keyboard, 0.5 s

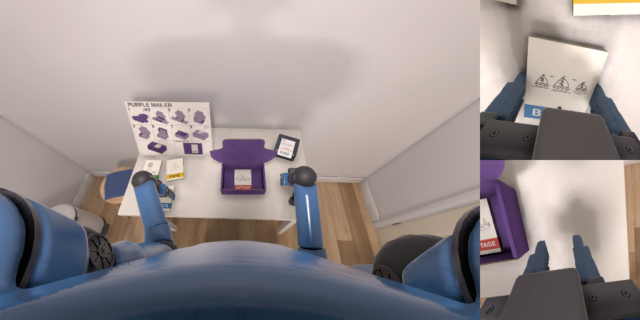R 215 768 335, 0 94 34, 100 0 0, 36. L -384 885 300, 0 100 3, 100 0 -1, 88. Base. Camera 1699, 0 86 50, 100 0 0

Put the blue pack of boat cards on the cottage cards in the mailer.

L> d42 r48 w10 x4
